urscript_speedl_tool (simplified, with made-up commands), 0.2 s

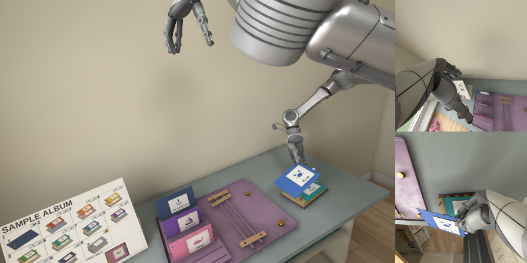R 369 554 759, -17 27 -95, 15 96 24, 0, tips 18 45 134, 25 58 135, 7 58 135, -11 53 131. L -12 -16 620, 0 100 0, 87 0 -49, 104, tips 9 10 133, 25 -112 135, 6 -113 135, -11 -113 131. Base. Camera 690, -7 38 92, 98 18 0

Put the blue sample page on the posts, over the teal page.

right: speedl(in_tool([-0.078, 0.075, -0.081, 0.25, -0.10, 0.24]), a=5)
right: rq_move(255)
right: set_thumb([0.000, 0.000, 0.000])
right: set_index([0.000, 0.000, 0.000])
right: set_middle([0.000, 0.000, 0.000])
right: set_ring([0.000, 0.000, 0.000])
left: speedl(in_tool([0.000, 0.000, 0.000, 0.00, 0.00, 0.00]), a=5)
left: rq_move(0)
left: set_thumb([0.000, 0.000, 0.000])
left: set_index([0.000, 0.000, 0.000])
left: set_middle([0.000, 0.000, 0.000])
left: set_ring([0.000, 0.000, 0.000])
set_base([0.000, 0.000, 0.00])
